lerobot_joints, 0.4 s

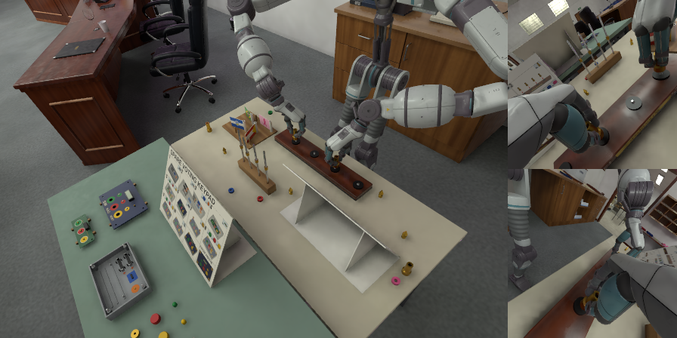R joints 84 38 -112 104 103 -37 -55, 486 -10 97, 0 -1 -100, -28 96 -1, 9, tips 21 41 152, 33 70 154, 8 70 154. L joints 37 66 -67 126 20 -53 60, 476 239 91, 0 0 -100, -97 24 0, 8, tips 21 -42 153, 33 -70 154, 8 -71 154. Torso joints 565. Base. Camera 1160 815 1017, -31 -61 -73, -80 58 -14
{"right_j1.pos": 84.1, "right_j2.pos": 38.0, "right_j3.pos": -111.8, "right_j4.pos": 104.3, "right_j5.pos": 103.4, "right_j6.pos": -37.2, "right_j7.pos": -55.1, "right_grip.pos": 7, "right_thumb_x.pos": 20.8, "right_thumb_y.pos": 40.9, "right_thumb_z.pos": 152.2, "right_index_x.pos": 33.0, "right_index_y.pos": 69.7, "right_index_z.pos": 153.9, "right_middle_x.pos": 8.5, "right_middle_y.pos": 70.0, "right_middle_z.pos": 153.7, "left_j1.pos": 36.8, "left_j2.pos": 66.4, "left_j3.pos": -67.0, "left_j4.pos": 125.6, "left_j5.pos": 19.5, "left_j6.pos": -52.8, "left_j7.pos": 59.7, "left_grip.pos": 7, "left_thumb_x.pos": 21.3, "left_thumb_y.pos": -41.7, "left_thumb_z.pos": 153.1, "left_index_x.pos": 33.1, "left_index_y.pos": -70.1, "left_index_z.pos": 154.0, "left_middle_x.pos": 8.4, "left_middle_y.pos": -71.1, "left_middle_z.pos": 153.5, "t1.pos": 565.4, "forward.pos": 0.0, "left.pos": 0.0, "turn_left.pos": 0.0}

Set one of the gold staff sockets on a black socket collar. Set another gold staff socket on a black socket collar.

{"right_j1.pos": 82.9, "right_j2.pos": 37.4, "right_j3.pos": -111.9, "right_j4.pos": 103.6, "right_j5.pos": 102.3, "right_j6.pos": -36.4, "right_j7.pos": -55.1, "right_grip.pos": 0, "right_thumb_x.pos": 21.5, "right_thumb_y.pos": 55.0, "right_thumb_z.pos": 147.7, "right_index_x.pos": 31.6, "right_index_y.pos": 62.0, "right_index_z.pos": 151.0, "right_middle_x.pos": 8.2, "right_middle_y.pos": 64.0, "right_middle_z.pos": 151.0, "left_j1.pos": 36.3, "left_j2.pos": 65.7, "left_j3.pos": -67.1, "left_j4.pos": 124.5, "left_j5.pos": 18.7, "left_j6.pos": -52.2, "left_j7.pos": 59.8, "left_grip.pos": 0, "left_thumb_x.pos": 21.8, "left_thumb_y.pos": -56.8, "left_thumb_z.pos": 148.7, "left_index_x.pos": 32.4, "left_index_y.pos": -63.1, "left_index_z.pos": 151.5, "left_middle_x.pos": 8.0, "left_middle_y.pos": -63.3, "left_middle_z.pos": 149.9, "t1.pos": 565.6, "forward.pos": 0.1, "left.pos": 0.0, "turn_left.pos": 0.0}
